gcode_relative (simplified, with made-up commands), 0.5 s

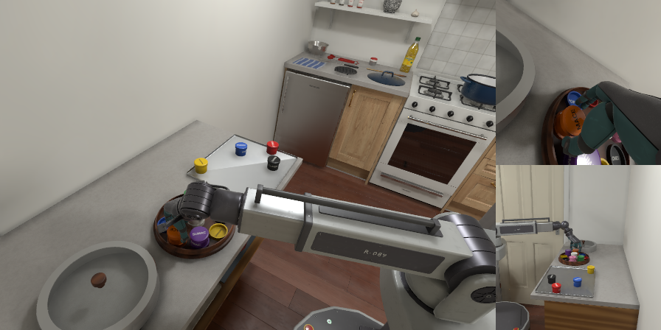R 728 -80 921, 0 0 -100, 71 -71 0, 64, tips 15 8 122, 24 87 123, 6 87 123, -8 30 75, -18 30 67. Camera 508 419 1565, 5 -80 -60, -99 -13 9

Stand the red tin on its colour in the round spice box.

G91 G1 X-31.2 Y-69.6 Z36.3
M100 (ring) 0.1 0.5 2.2
M100 (little) -0.3 2.2 3.1
